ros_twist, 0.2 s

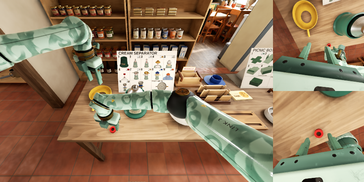R 398 138 50, 0 0 -100, -25 -97 0, 61. L 537 202 260, 0 1 -100, -44 -90 0, 50. Base. Head 0 46. Camera 153 0 579, 70 0 -72, 0 -100 0

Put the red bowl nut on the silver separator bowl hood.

right_twist: {linear: {x: 0.009, y: -0.007, z: -0.023}, angular: {x: 0.00, y: 0.00, z: 0.00}}
right_gripper: {position: 0.061}
left_twist: {linear: {x: 0.000, y: 0.000, z: 0.000}, angular: {x: 0.00, y: 0.00, z: 0.00}}
left_gripper: {position: 0.050}
cmd_vel: {linear: {x: 0.000, y: 0.000}, angular: {z: 0.00}}
head: {pan: 0.00, tilt: 0.00}
